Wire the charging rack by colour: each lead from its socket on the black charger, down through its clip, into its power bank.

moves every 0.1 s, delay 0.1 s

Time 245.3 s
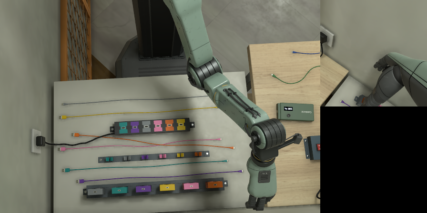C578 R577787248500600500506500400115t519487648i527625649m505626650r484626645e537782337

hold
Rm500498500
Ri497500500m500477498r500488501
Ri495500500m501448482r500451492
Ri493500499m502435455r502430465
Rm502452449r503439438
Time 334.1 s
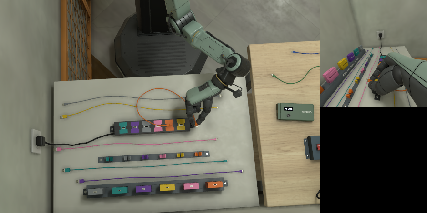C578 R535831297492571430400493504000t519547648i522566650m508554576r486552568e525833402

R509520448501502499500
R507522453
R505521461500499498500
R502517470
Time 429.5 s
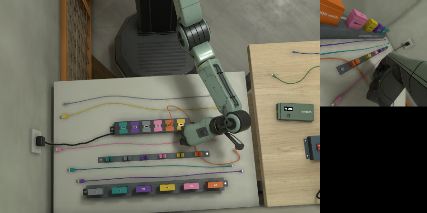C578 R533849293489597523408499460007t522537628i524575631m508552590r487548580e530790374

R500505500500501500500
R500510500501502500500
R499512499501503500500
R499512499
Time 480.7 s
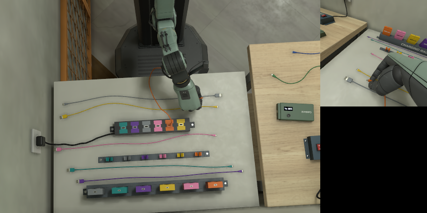C578 R541846328533593517494520402000t519548648i522566650m508554576r487551568e504842413

R509502498499524508500
R506499498496525507500
R503497499493526507500
R500494500490527506500
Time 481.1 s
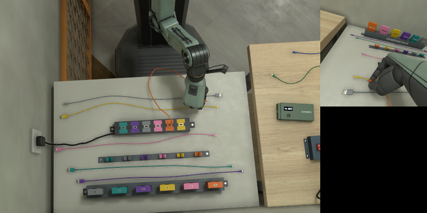C578 R543846326526597498454510412000t519548648i522566650m508554576r487551568e503842413

R496490499486528505500
R492486499483528502500
R489483499480528500500
R486482497478528498500
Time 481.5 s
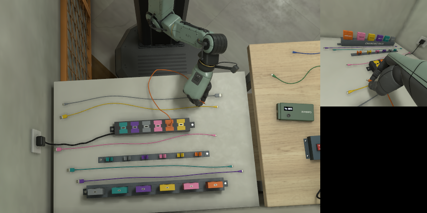C578 R539839324515591462421488439000t519548648i522566650m508554576r487551568e500842415

R484481494476528496500
R485483486477527492500
R488488476480526489500
R495496462485524488500
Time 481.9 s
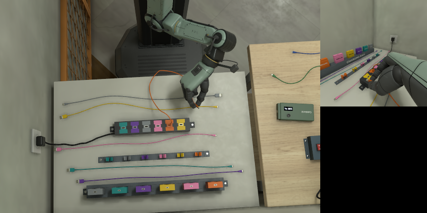C578 R533831315504572431403487480000t519548648i522566650m508554576r487551568e502842412

R504504450491522488500
R509509444497518491500
R510511444502514496500
R510512447504511499500
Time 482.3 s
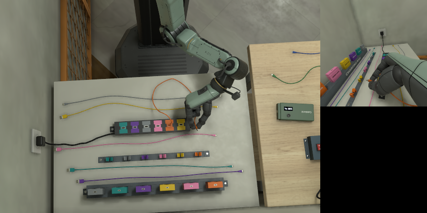C578 R536835291493570429400497507000t519548648i522566650m508554576r487551568e519839394

R509515449504508501500
R506517454503505502500
R504516463
R502513475
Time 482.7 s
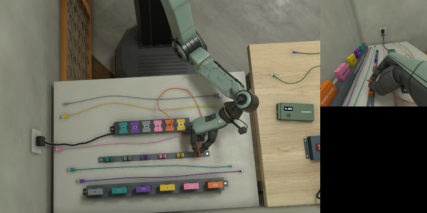C578 R538842272486571431401494514000t519548648i522566650m508554576r487551568e529833378

R501508486
R500503493
hold
R500501500
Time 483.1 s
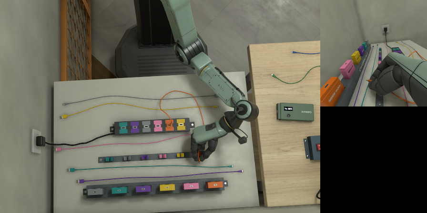C578 R538844270487572431401494513000t519548648i522566650m508554576r487551568e529832375

R500501500
hold
Rr499499503
hold
Rr499499503
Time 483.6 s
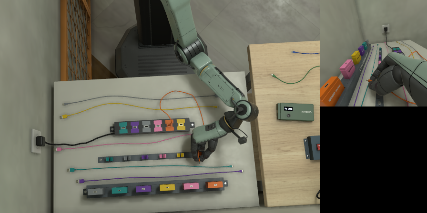C578 R538844270487572431401495513000t519548648i522566650m508554576r486551569e529832375

Rr499499503
Rr499499503
Rr499500503
Rr499500504
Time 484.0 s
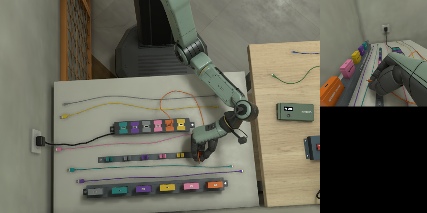C578 R538844270487572431401495513000t519548648i522566650m508554576r485550573e529832375

hold
Rr500500504
Rr500500504
hold
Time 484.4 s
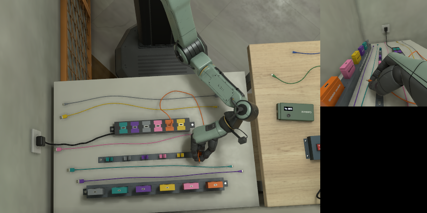C578 R538844270487572432401495513000t519548648i522566650m508554576r484550579e529832375

Rr500500504
Rr500500504
Rr501498501
Rr501501504
hold
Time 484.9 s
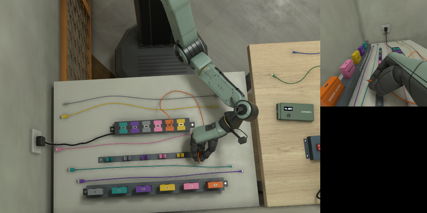C578 R538844270487572432401495513000t519548648i522566650m508554576r485549582e529832375

Rr499501504
Rr499501504
Rr499501504
Rr500501504
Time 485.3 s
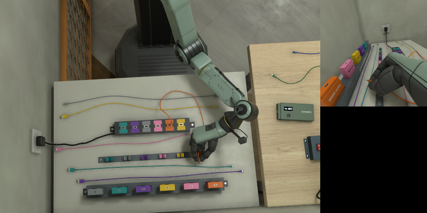C578 R538844270487572432401495513000t519548648i522566650m508554576r484550588e529832375

Rr500501504
Rr501501504
Rr500502504
Rr500502504
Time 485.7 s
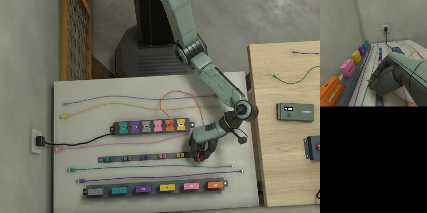C578 R538844270487572432401495513000t519548648i522566650m508554576r485552592e529832375

Rr500502504
Rr500502504
Rr501497500
Rr500502504
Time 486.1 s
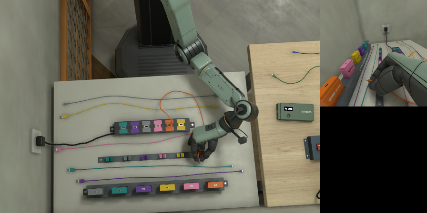C578 R538844270487572432401495513000t519548648i522566650m508554576r485554597e529832375

Rr500502504
Rr500502504
Rr500503504
Rr500503504
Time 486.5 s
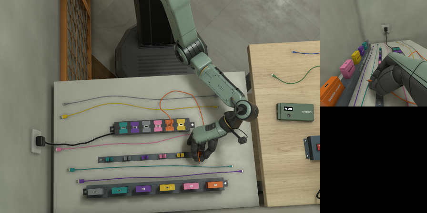C578 R538844270487572432401495513000t519548648i522566650m508554576r485555602e529832375

Rr500503504
Rr500503504
hold
hold
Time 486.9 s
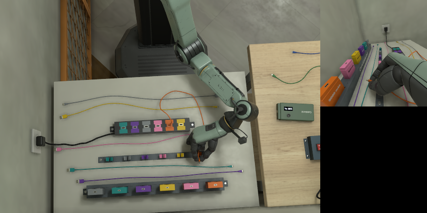C578 R538844270487572432401495513000t519548648i522566650m508554576r485559607e529832375

R500504500
R501508499
R501510498
R501511498
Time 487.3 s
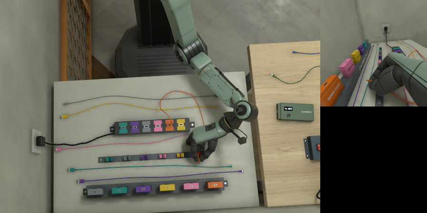C578 R539847269487572431401494513000t519548648i522566650m508554576r485560607e529832376

R500510498
R500507499
R500505499
R500505498
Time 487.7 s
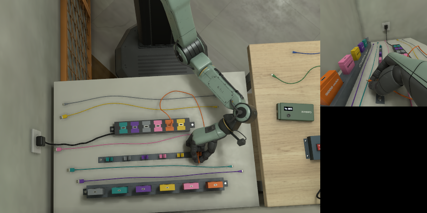C578 R539850268487572431401495513000t519548648i522566650m508554576r485560607e529832376

R500504498
R501503498
R502502498500501499500
R501502498
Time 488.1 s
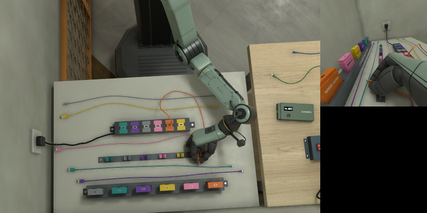C578 R539852268487572432401495513000t519548647i522566650m508554576r485560607e529832375

R500502499500500500500
hold
hold
R501500499501499500500t501499501i500499500m499498514r501491487
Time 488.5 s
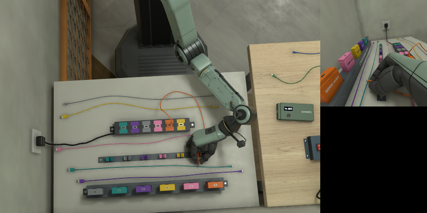C578 R539852268487572432401495514000t519548647i522566650m508554576r485560607e529832375

R502500499503499500500t501505499i501493498m500498511r502489472
R503500499503499500500t502511496i502487495m500499505
R503500499504498500500t502515495i503483494m500500496
R503499498506497499500m500500496
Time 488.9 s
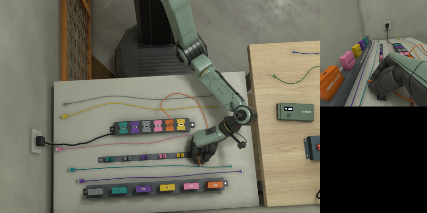C578 R540852267489575435401494511000t519548648i522566650m508552584r486549580e530832374

R503498497509497499500m500500496r500500496
R503498497510496499500m500500496
R504498496509496499500r500500496
R505498493507495500500t502515495m500500497r500500497
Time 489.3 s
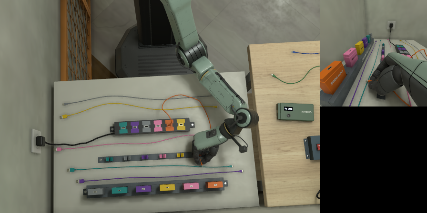C578 R541852267493583444400495505000t519548648i522566650m508552580r486549577e531829370

R506498491504494500500
R507498490503494500500t502510497i502488496m500501498r500500497
R508496488502494500500m500501498r500501497
R510493488501494500500m500501498r500501497
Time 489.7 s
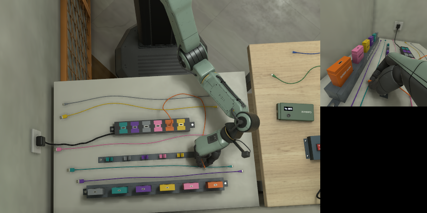C578 R545851263497586450400495496000t519548648i522566650m508553577r486549573e533827366

R512489490500495500500m500501499r500501497
R513478496499497500500
R512469502498498500500r500501497
R510465504500497503500
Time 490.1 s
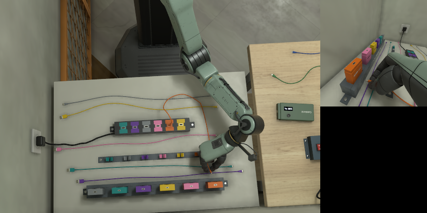C578 R551842260501586449401494490000t519547648i522566650m508554576r486550569e536825364

R507463503503495508500t502511496i502487495r500501498
R503464501508492516500t502512496i502486495
R501465499513489522500t502514495i502485494
R500466498515487524500t502516495i502483494
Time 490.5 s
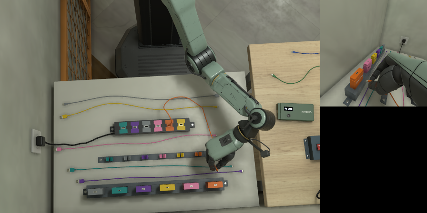C578 R552828261490589456405479479000t519547648i522566650m508554576r486551567e542820359

R499466498516486524500
R500466496516487524500
R502467494516488524500i503482493
R505468492517488524500
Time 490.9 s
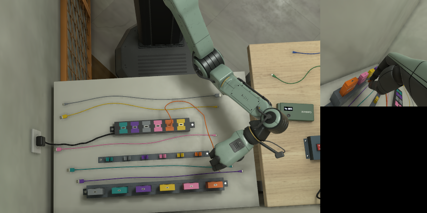C578 R551810260460588476427454449000t519548648i522566651m508554576r486551567e548813354

R507471490517488524500
R507477486517488524500
R506485483517487523500
R505497481517486523500
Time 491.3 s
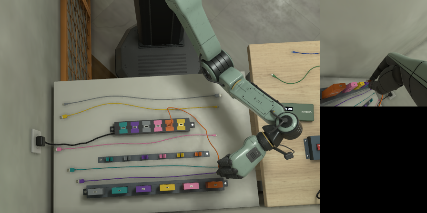C578 R553799254433573489457450425000t519547648i522566651m508554576r486551567e553805349

R504510480517486523500
R503522481517486522500
R502530484517486522500
R499534489517487523500
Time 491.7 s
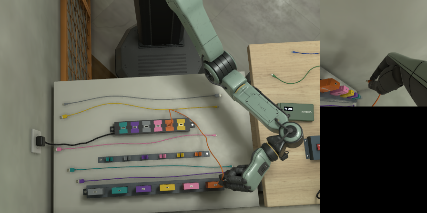C578 R554806246413548490491464407000t519547648i522566651m508554576r486551567e553805348

R498536494516489522500
R498535497512492515500
R499532499506495508500
R499527500503497503500
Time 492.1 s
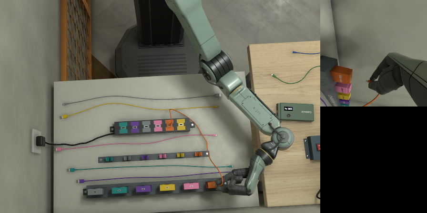C578 R553820244405528486509481402000t519547648i522566651m508554576r486551567e551808351

R500521500
R500512500
hold
hold
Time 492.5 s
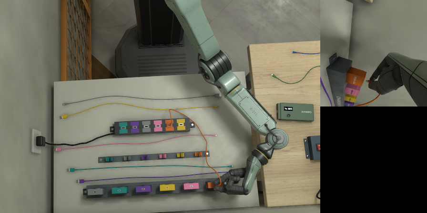C578 R553825244405527485510483402000t519547648i522566651m508554576r486551567e550809351

hold
R500496500
R500492501
R500487502
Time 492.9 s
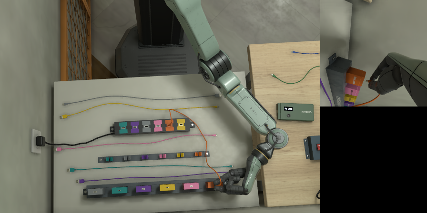C578 R553824244405528485510483402000t519547648i522566651m508554576r486551567e550809351

R499482502
R499479503500500499500
R498479506501500497500
R495482511503499492500
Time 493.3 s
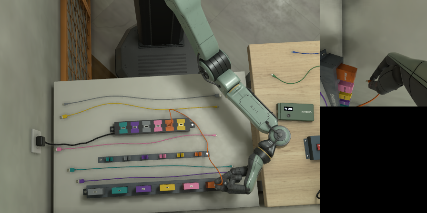C578 R552815247406532485510483402000t519547648i522566651m508554576r486551567e550810352

R493485515504498488500
R491487517505498486500
R491488519506496485500
R492490520506494484500
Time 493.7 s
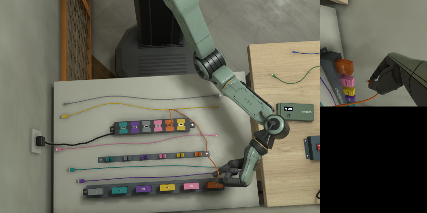C578 R549810255417553483513489402000t519547648i522566651m508554576r486551567e545816356

R493490521506494483500
R494490523506492483500
R495490524505488484500
R495490525504486484500
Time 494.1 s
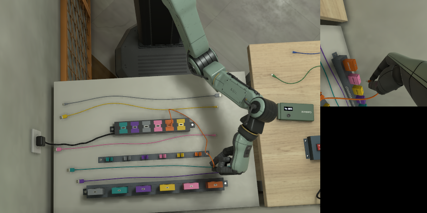C578 R548806265437574475527491404000t519547648i522566651m508554576r486551567e539821359

R494490527504484484500
R494491528504482484500
R494492528504481485500
R493495527504482486500
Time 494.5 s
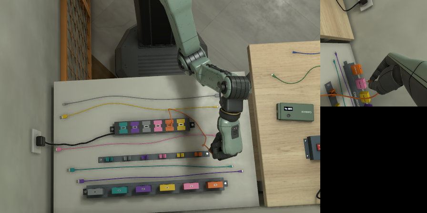C578 R547803275461585466548487413000t519547648i522566651m508554576r486551567e529827363

R491499526504483487500
R490501525504483487500
R489502525504484487500
R487505526506485487500
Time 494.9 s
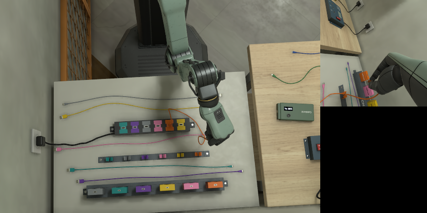C578 R544803287488592462566479428000t519547648i522566651m508554576r486551567e516831366

R486507526506486487500
R485507526507487487500
R483508528508487486500
R483508529508487485500
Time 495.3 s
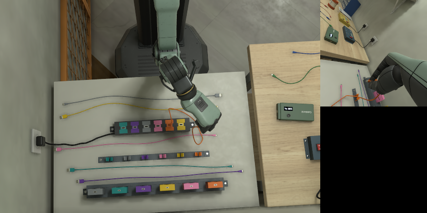C578 R539806300513595470575471441000t519547648i522566651m508554576r486551567e505835373

R484508530507488485500
R485507534506487485500
R487506539506486484500
R494507543504484484500
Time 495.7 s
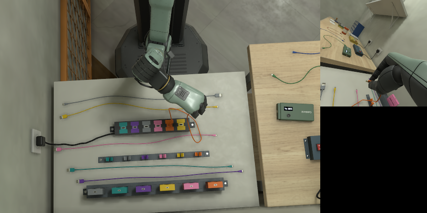C578 R534808316540590482578457455000t519547648i522566651m508554576r486551567e498838386

R505510548501482485500
R518516547499481490500
R530523542498481497500
R537528536498483503500
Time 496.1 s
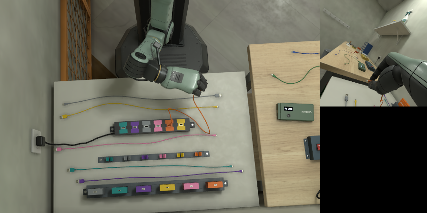C578 R541814337555583493581445478000t519547648i522566651m508554576r486551567e502842403

R537531530499485508500
R534533526499487511500
R529534524499488512500
R526534522499490513500
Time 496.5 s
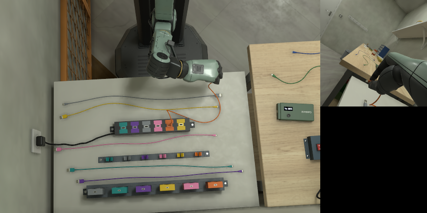C578 R557830351540592501592460500000t519547648i522566651m508554576r486551567e504842413

R523534521499491514500
R518534520498492515500
R515534520498492516500
R513534519498493517500
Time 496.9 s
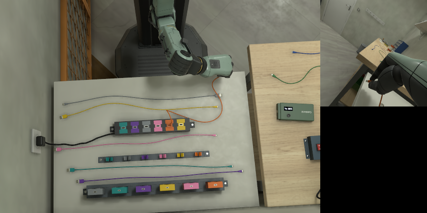C578 R564845360517599502598483513000t519547648i522566650m508554576r486551567e502842417

R509534517497494518500
R506534517496494518500
R504533516495495518500
R501532514494496519500
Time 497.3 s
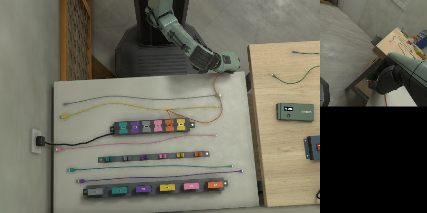C578 R566859366492600497597509521000t519547648i522566650m508554576r486551567e499841418

R499532512493497519500
R497532511491498520500
R493532508489499521500
R491529505488500521500
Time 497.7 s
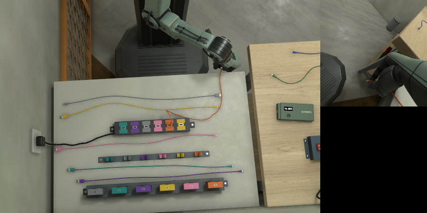C578 R563873371461591483589542521000t519547648i522566650m508554576r486551567e496841417

R488528501485502521500
R485527498481504522500
R483525494478506522500
R481523490476508520500
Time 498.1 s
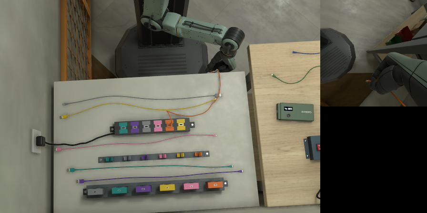C578 R554885368429560463566575495000t519547648i522566650m508554576r486551567e496841414

R478522487474510517500
R474521485473512515500
R470523484473514513500
R465526483474516511500
